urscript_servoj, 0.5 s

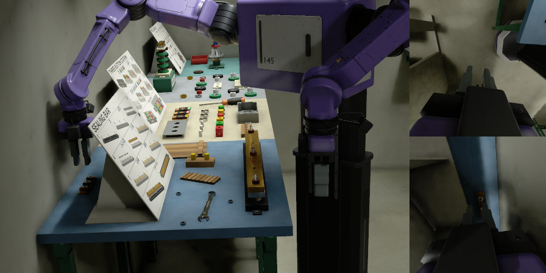R joints 129 56 10 89 -45 -57 -16, 475 -481 105, -1 1 -100, 60 -80 -1, 21. L joints 140 45 21 122 -57 -58 6, 420 260 172, 0 0 -100, -86 -50 0, 26. Torso joints 828. Base. Camera 1388 802 655, -71 -63 -31, -64 76 -6
servoj([2.2587, 0.9835, 0.1707, 1.5550, -0.7904, -0.9923, -0.2707]) # right
rq_move(199) # right
servoj([2.4367, 0.7812, 0.3592, 2.1330, -0.9864, -1.0183, 0.1001]) # left
rq_move(185) # left
set_torso([0.828])
set_base([0.000, 0.000, 0.0000])

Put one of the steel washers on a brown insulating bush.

servoj([2.0074, 0.9758, 0.2598, 1.4488, -0.8254, -0.8412, -0.3532]) # right
servoj([2.4359, 0.7818, 0.3585, 2.1332, -0.9874, -1.0177, 0.0997]) # left
set_base([0.000, 0.000, -0.0002])
